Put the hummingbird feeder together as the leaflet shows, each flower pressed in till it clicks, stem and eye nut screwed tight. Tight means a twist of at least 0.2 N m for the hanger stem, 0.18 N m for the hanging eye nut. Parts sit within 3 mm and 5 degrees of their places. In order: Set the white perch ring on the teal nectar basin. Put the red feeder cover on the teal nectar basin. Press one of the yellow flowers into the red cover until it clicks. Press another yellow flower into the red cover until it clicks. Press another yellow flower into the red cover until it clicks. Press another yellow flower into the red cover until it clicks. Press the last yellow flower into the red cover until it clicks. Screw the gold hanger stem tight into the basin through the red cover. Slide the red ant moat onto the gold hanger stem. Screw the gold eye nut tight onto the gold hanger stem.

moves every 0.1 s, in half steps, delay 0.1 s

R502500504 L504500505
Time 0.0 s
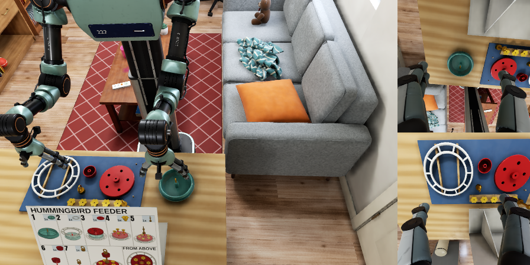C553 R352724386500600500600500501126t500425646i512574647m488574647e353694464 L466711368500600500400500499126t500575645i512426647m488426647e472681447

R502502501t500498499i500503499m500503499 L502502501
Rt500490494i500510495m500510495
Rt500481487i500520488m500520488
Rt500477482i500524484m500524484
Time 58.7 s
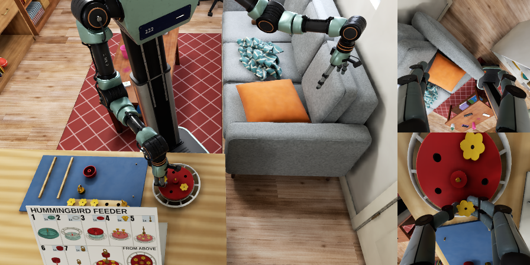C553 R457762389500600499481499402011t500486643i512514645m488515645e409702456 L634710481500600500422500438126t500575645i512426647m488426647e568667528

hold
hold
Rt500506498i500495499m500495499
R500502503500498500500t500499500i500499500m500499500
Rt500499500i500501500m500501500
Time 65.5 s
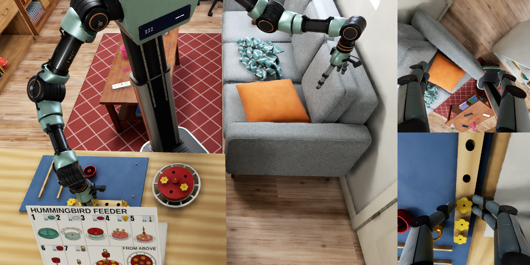C553 R387769367500600500511500401029t500477645i512523646m488523646e360676438 L634710481500600500422500438126t500575645i512426647m488426647e568666528

R499500504t500504501i500496501m500496501
R498500506t500497501i500496501m500502501
R496502505498502499500t500503499i500498499m500498499
R498504503t500511496i500493497m500492497
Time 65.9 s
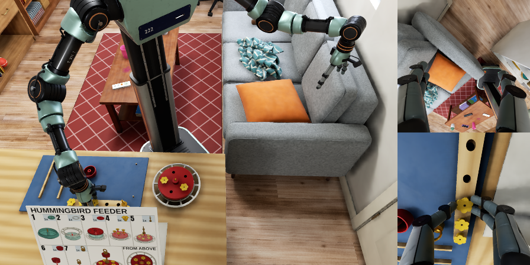C553 R388769367500600500512500401026t500478646i512521647m488521647e360677438 L634710481500600500422500438126t500575645i512426647m488426647e568666528

Rt500514496i500491497m500489497
Rt500508498i500495499m500494499
R496498505499502502500t500505498i500496499m500495499
Rt500507498i500495499m500494499
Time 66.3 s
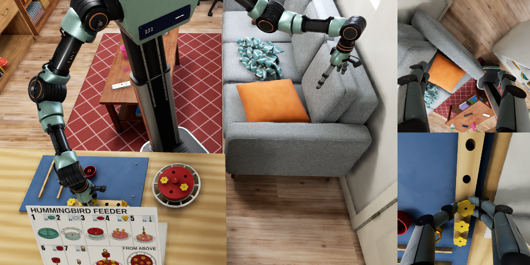C553 R388770367500600500511500401013t500485644i512515645m488516645e360677438 L634710481500600500422500438126t500575645i512426647m488426647e568666528

Rm500494498
R498498503t500508497i500493498m500493498
Rt500509497i500492498m500492498
R504488505500498500500t500508497i500493498m500493498
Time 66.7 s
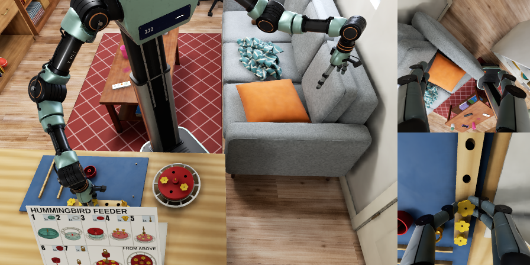C553 R387770367500600500511500401012t500486644i512515645m488515645e360677438 L634710481500600500422500438126t500575645i512426647m488426647e568666528

R511468508500496500500
R534456515499492502500t500507497i500495498m500494498
R564454524499484502500t500506498i500496499m500495499
R588460529500480500500t500505498
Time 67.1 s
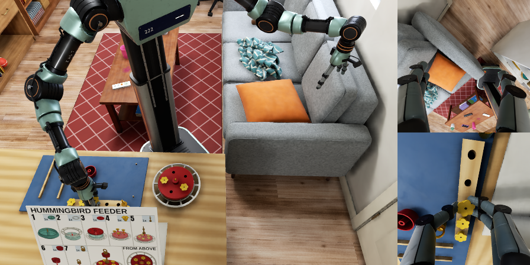C553 R391764368500600500514500401012t500486644i512515646m488515646e358675438 L634710481500600500422500438126t500575645i512426647m488426647e568666528

R598466531500480500500m500496499
R603470532500478500500t500504499i500497499
R601474534500478500500m500496499
R601478534500478500500t500503499
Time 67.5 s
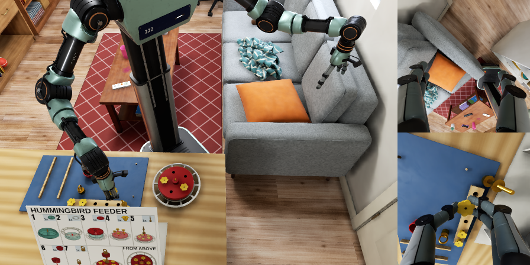C553 R412757374500600500530500405013t500485644i512515646m488515646e365682441 L634710481500600500422500438126t500575645i512426647m488426647e568666528

R603480535500478500500i500498499m500497499
R605482536500478500500t500503499
R605484536500480500500t500502499m500498499
R603488535500480500500i500499500
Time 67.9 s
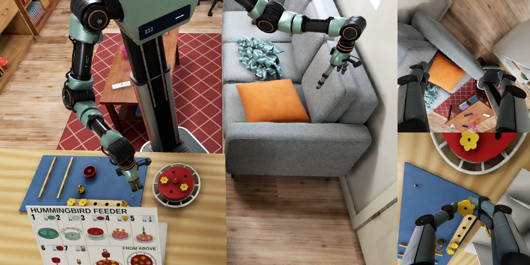C553 R434752381500600500545500411013t500485644i512515646m488515646e383695446 L634710481500600500422500438126t500575645i512426647m488426647e568667528

R605492536500478500500i500498500
R606496537500478500500t500504499m500497499
R605502536500478500500t500505499i500496499m500496499
R603514535500478500500
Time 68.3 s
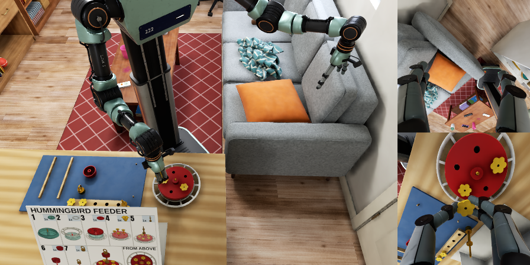C553 R457750388500600500558500419014t500485644i512515646m488516646e407701453 L634710481500600500422500438126t500575645i512426647m488426647e568667528

R594528531500480500500m500495499
R575538527498482499500m500496499
R542544518498490499500t500503499i500497499m500497499
R513536509498496499500t500502499i500498499
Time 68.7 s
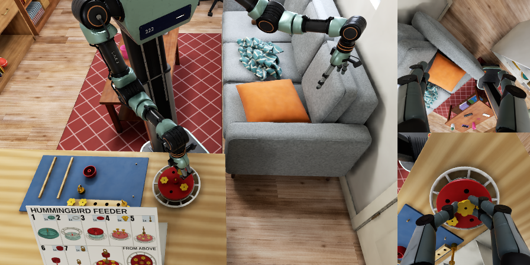C553 R477755394500600501570501429013t500485645i512515646m488516646e427701460 L634710481500600500422500438126t500575645i512426647m488426647e568667529

R502516504t500501500i500499500m500498500
R499504504t500501500m500499500
hold
Rt500501500
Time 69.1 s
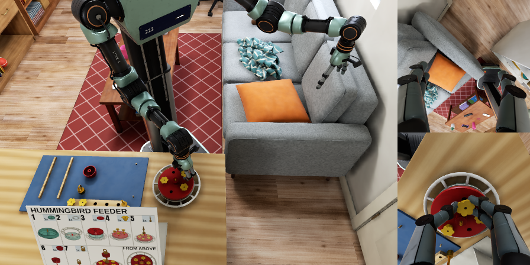C553 R479760394500600500571500430014t500484645i512516646m488516646e428700460 L633710481500600500422500438126t500575645i512426647m488426647e568667529

Ri500499500m500499500
R501502506t500500499i500501500
R502506504
R502512504
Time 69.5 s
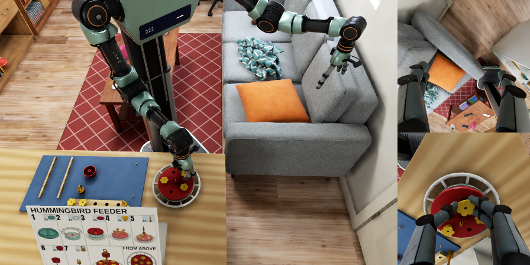C553 R479760394500600500571500430015t500484645i512516647m488516647e428700460 L634710481500600500422500438126t500575645i512426647m488426647e568667529

R502512504t500501500i500499500
R502510504t500504499i500496499m500497499
Rt500505499
Rt500504499i500497499
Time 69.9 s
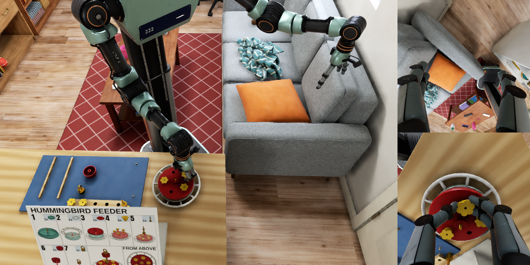C553 R479762394500600500571500430015t500484645i512516646m488516647e428700460 L634710481500600500422500438126t500575645i512426647m488426647e568667529

Rt500503499i500498499
Rt500502499m500498499
Rt500501500i500499500
R501502506m500499499
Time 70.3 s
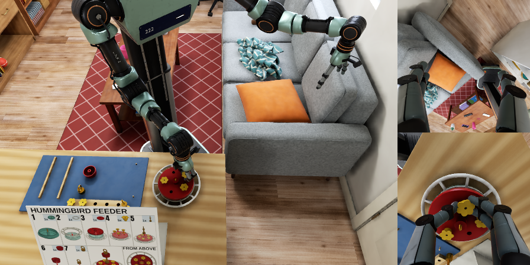C553 R479762394500600500571500430014t500485645i512516646m488516646e428700460 L634710481500600500422500438126t500575645i512426647m488426647e568667529

hold
Rm500499500
R501500506i500499500
Ri500499500
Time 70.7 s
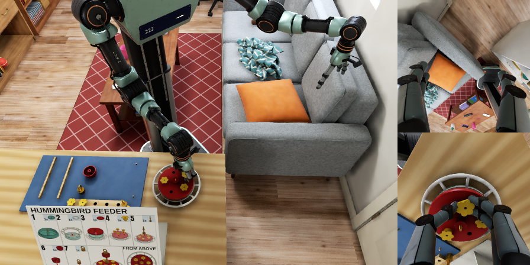C553 R479762395500600500571500430015t500484645i512516647m488516646e428700460 L634710481500600500422500438126t500575645i512426647m488426647e568667529

Rt500501500i500500499
Ri500500499m500499500
Rt500501500i500499500
R501502506500498500500t500499500i500501501m500501500
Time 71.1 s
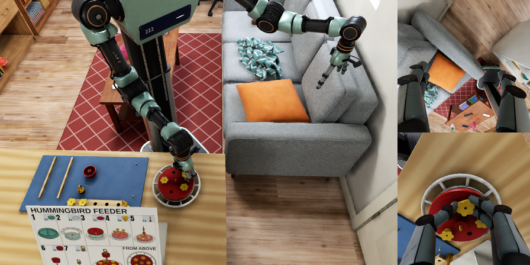C553 R479762395500600500571500430015t500484645i512516646m488516647e428700460 L634710481500600500422500438126t500575645i512426647m488426647e568667529

Rt500498500i500502501m500502500
Rt500496500i500504500m500504500
Rt500495500i500505500m500505500
R500498503500502500500t500489500i500512500m500510500
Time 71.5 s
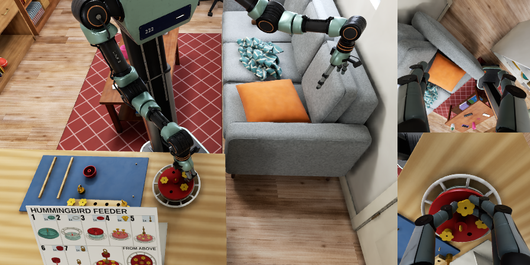C553 R479762395500600500572500430019t500482645i512518647m488518647e428700460 L634710481500600500422500438126t500575645i512426647m488426647e568667529

R500492503i500509500
R500484503
R501478506
R501478506
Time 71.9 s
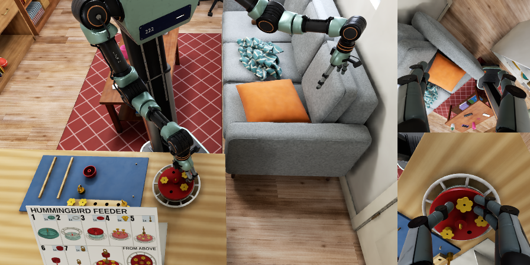C553 R479761395500600500571500430038t500472645i512528647m488527647e428700460 L634710481500600500422500438126t500575645i512426647m488426647e568667529

R501488506
hold
hold
R499500504
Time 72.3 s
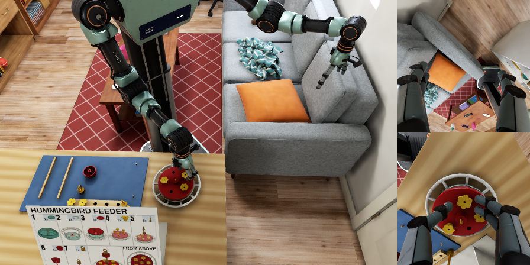C553 R479758395500600500571500430040t500471645i512528647m488528647e429700460 L634710481500600500422500438126t500575645i512426647m488426647e568667529

hold
R498500506
R493498513
R485498521
R481502526
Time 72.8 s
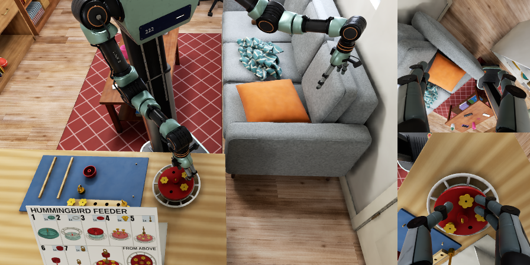C553 R478757396500600500571500430040t500471645i512528647m488528647e428701461 L634710481500600500422500438126t500575645i512426647m488426647e568667529

R482504524
R489510519
R495514511
R499516504
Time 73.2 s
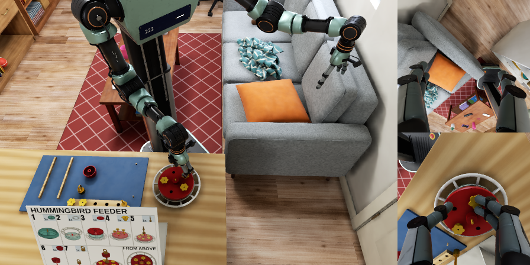C553 R475758399500600500571500430040t500471645i512528647m488528647e425702465 L634710481500600500422500438126t500575645i512426647m488426647e568667529

R500516503
R499520504
R498524506m500502501
Rm500504501
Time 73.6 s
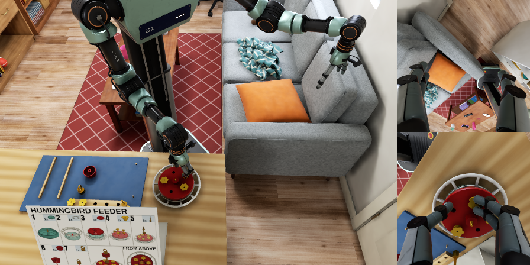C553 R475760399501600499571498430037t500471645i512526645m488525645e425702465 L634710481500600500422500438126t500575645i512426647m488426647e568667528

Ri500504502m500504502
Rm500505502
R497520508i500505502m500506502
R497516508t500501500i500503502m500504502
R495498506
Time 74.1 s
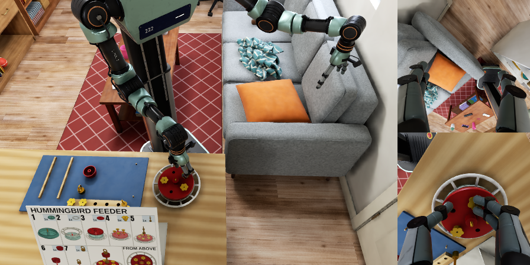C553 R475760399502600499571498429037t500471645i512525645m488525645e424702465 L634710481500600500422500438126t500575645i512426647m488426647e568666528

R489476505504502505500m500504502
R463458493502512504500
R433456484500520500500i500499500m500499500
R410468477500524500500
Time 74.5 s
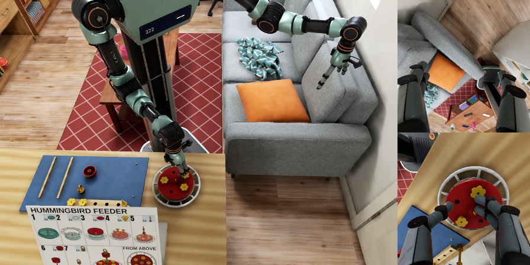C553 R470754397500600500567500425039t500472645i512528647m488529647e422702465 L634711480500600500422500438126t500575645i512426647m488426647e568667528

R398480474500526500500
R398490471500526500500
R399496469500526500500
R401500470502526501500
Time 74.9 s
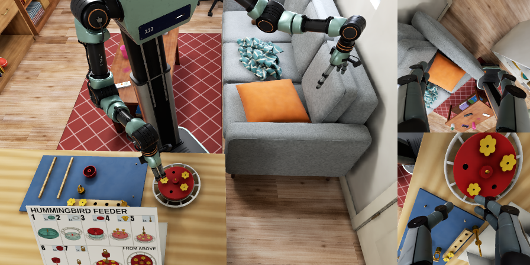C553 R448750391500600500551499414038t500472645i512528647m488528647e400701456 L633710481500600500422500438126t500575645i512426647m488426647e568667529

R399502472500524500500
R399504472499524502500
R398504471499526502500
R398506471500526500500
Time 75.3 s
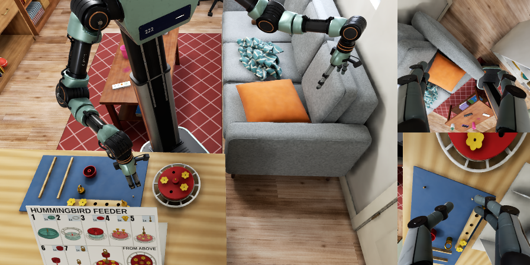C553 R427750384500600500534500406038t500472645i512528647m488528647e375691447 L634710481500600500422500438126t500575645i512426647m488426647e568666528

R398508471500526500500
R395508471499526502500
R395508471497524500500
R395510471497524500500
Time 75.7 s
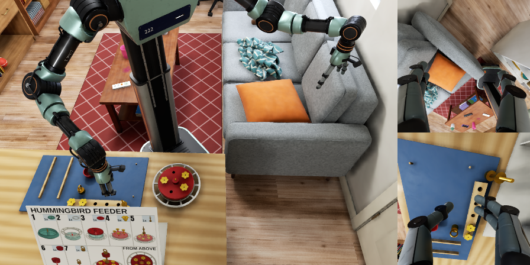C553 R405752377500600500515500401038t500472645i512528647m488528647e356674439 L634710481500600500422500438126t500575645i512426647m488426647e568666528

R397512472499526502500
R400516475499526502500
R408518478497522500500
R429520486497516500500
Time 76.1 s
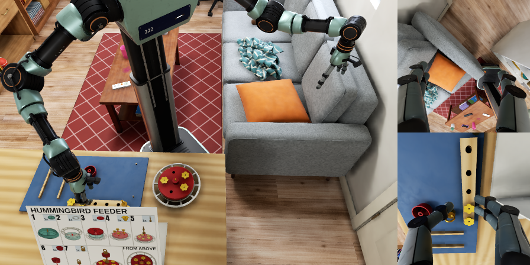C553 R384756370499600500496500400038t500472645i512528647m488528647e349660435 L634710481500600500422500438126t500575645i512426647m488426647e568666528

R453520493499508502500
R478512499499504502500
hold
R496496505
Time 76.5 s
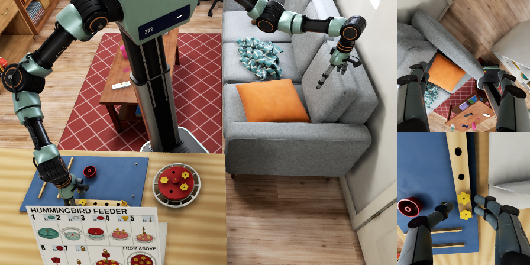C553 R376760367499600500490500400038t500472645i512528647m488528647e349661435 L634710481500600500422500438126t500575645i512426647m488426647e568666528

hold
R495498506
R495506506498500499500
R495516506
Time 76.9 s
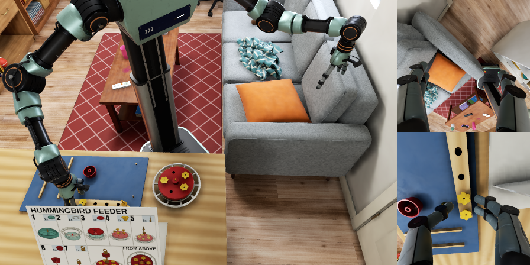C553 R376760367499600500490500400038t500472645i512528647m488528647e349661435 L634710481500600500422500438126t500575645i512426647m488426647e568666528

R498526506
R498530506
R498524506
R498516503
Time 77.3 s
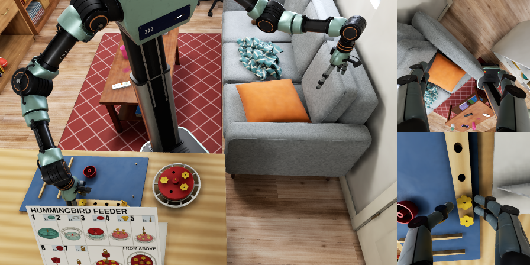C553 R375767368500600500490500400038t500472645i512528647m488528647e352667437 L634710481500600500422500438126t500575645i512426647m488426647e568666528

R498508503
hold
hold
hold
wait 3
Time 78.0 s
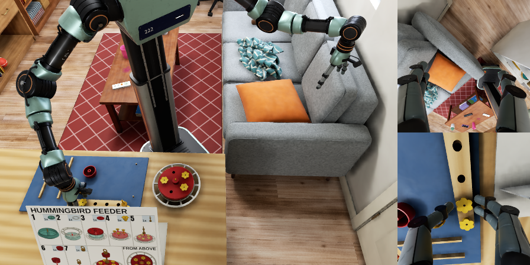C553 R376769367500600500491500400038t500472645i512528647m488528647e354670437 L634710481500600500422500438126t500575645i512426647m488426647e568666528

hold
R496496505498498499500t500508500i500491500m500491500
Rt500502499i500497499m500498499
Rt500508498i500493498m500493498
R498498503499500502500t500504500i500494500m500495500
R498500503t500503501i500496501m500496501
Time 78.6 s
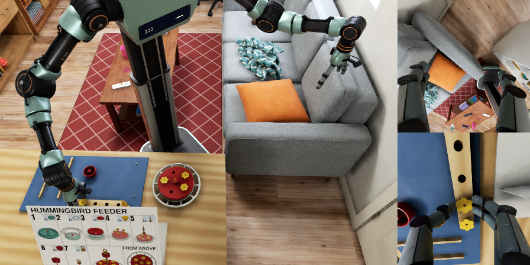C553 R376768368501600500492500400029t500477645i512522646m488523646e354670438 L634710481500600500422500438126t500575645i512426647m488426647e568666528

R498502503t500501500i500499500m500499500
R496502505t500508497i500496498m500495498
R496502505499502502500t500514494i500491496m500491496
Rt500515494i500490496m500490496
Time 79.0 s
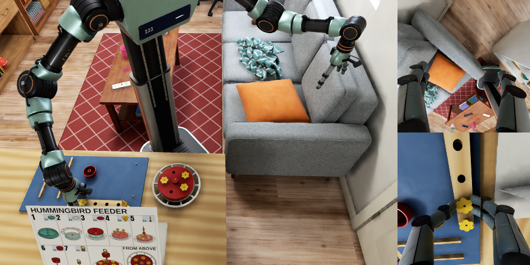C553 R376769367500600500492500400024t500479645i512520646m488520646e355671438 L634710481500600500422500438126t500575645i512426647m488426647e568666528

Rt500515494i500488496m500488496
Rt500509497m500491498
Ri500492498m500491498
Rt500509497
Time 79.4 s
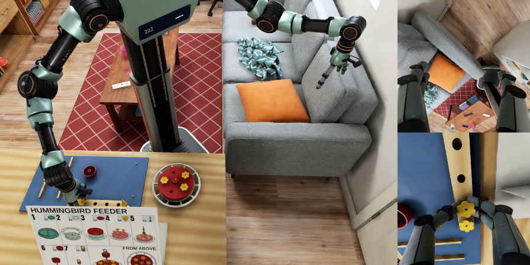C553 R375770367500600500491500400011t500487642i512514644m488516644e355671438 L634710481500600500422500438126t500575645i512426647m488426647e568666528

Rt500510496i500492498m500490497
R499494504t500511496
R506478509498496499500
R517464517498490499500
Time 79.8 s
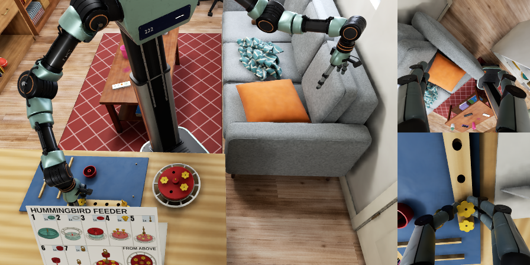C553 R376769367500600500491500400011t500486643i512514645m488515645e355671438 L634710481500600500422500438126t500575645i512426647m488426647e568666528

R541462532499480502500
R569466545499470502500
R584472548500466500500
R591478548500464500500
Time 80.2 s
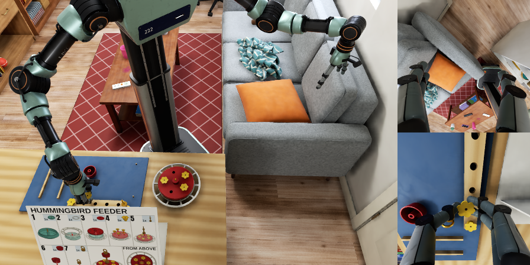C553 R385763373500600499506499400011t500487643i512514645m488515645e350666438 L633710481500600500422500438126t500575645i512426647m488426647e568666528

R596482542500464500500t500510496
R596484537500464500500
R601486531500464500500
R601488524500464500500i500493498m500491497
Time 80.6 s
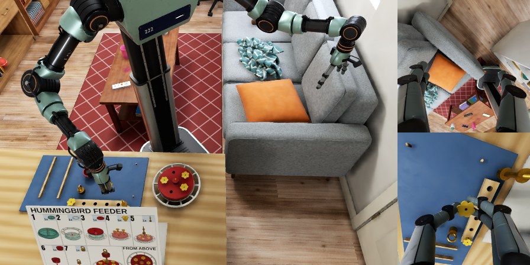C553 R406759382500600500532499405011t500487643i512514645m488515645e356676443 L634710481500600500422500438126t500575645i512426647m488426647e568666528

R603488518500464500500
R605490509500464500500
R605492502500464500500t500509497
R605494494500462500500t500508497
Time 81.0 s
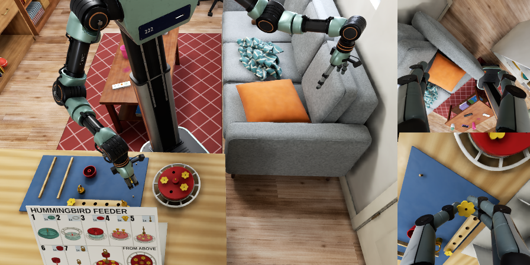C553 R428756385501600500556499417011t500487643i512514645m488515645e375692448 L634710481500600500422500438126t500575645i512426647m488426647e568666528

R603498488499462502500i500494498m500492497
R601500484499464502500t500508497i500495498m500493498
R597502479500466500500t500507498i500495499
R589506476498468499500t500506498i500496499m500494498
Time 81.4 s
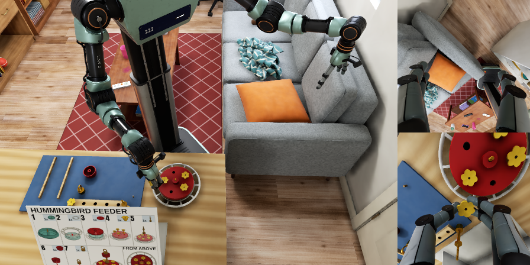C553 R450755382500600500577500436011t500486643i512514645m488515645e401700448 L634710481500600500422500438126t500575645i512426647m488426647e568667528

R562516483498478499500
R536522491498488499500t500505498i500497499m500495498
R516514499t500504499m500496499
R502504504t500503499i500498499
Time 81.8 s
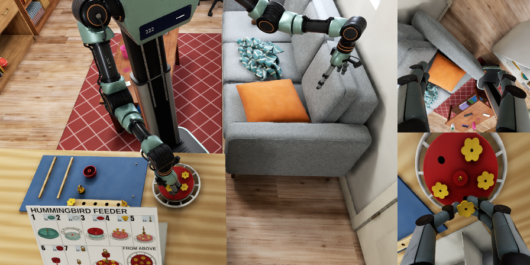C553 R465758377501600500587500450012t500486644i512514646m488516646e417698445 L634710481500600500422500438126t500575645i512426647m488426647e568667529

hold
Rt500502499i500499500m500497499
R500502503
R499510504
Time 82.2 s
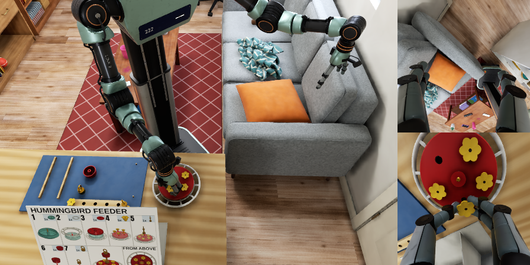C553 R465759377501600500587499450013t500486644i512515646m488516646e417698445 L634710481500600500422500438126t500575645i512426647m488426647e568667529

R496516505
R495516506t500504499i500497499m500496499
R496514505
R499508504
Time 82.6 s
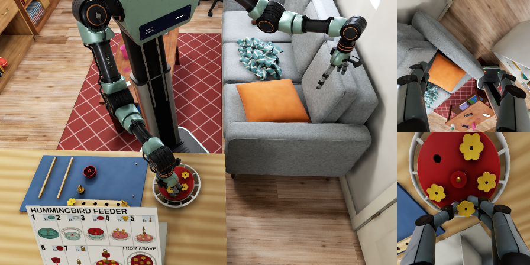C553 R465761377501600500587499450013t500485644i512515646m488516646e417699445 L634710481500600500422500438126t500575645i512426647m488426647e568667529

hold
Rt500503499i500499500m500497499
Rt500502499
Rt500501500m500498500
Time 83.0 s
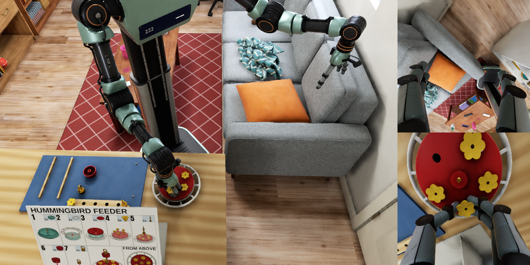C553 R465762377501600500587499450012t500486644i512514646m488516646e417699445 L634710481500600500422500438126t500575645i512426647m488426647e568667529

Ri500499500m500499500
R499502504500498500500t500499500i500501500m500501500
Rt500498500i500502500m500502500
Rt500497500i500504500m500504500
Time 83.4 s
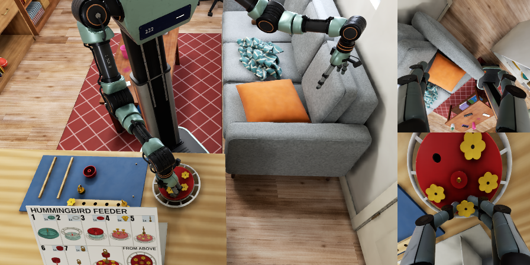C553 R465762377501600500587499451014t500485644i512515646m488517646e417699445 L634710481500600500422500438126t500575645i512426647m488426647e568667529

Rt500496500i500505500m500505500
R500500503499502502500t500489500i500511500m500510500
R499492504
R501484506500500500500t500492501
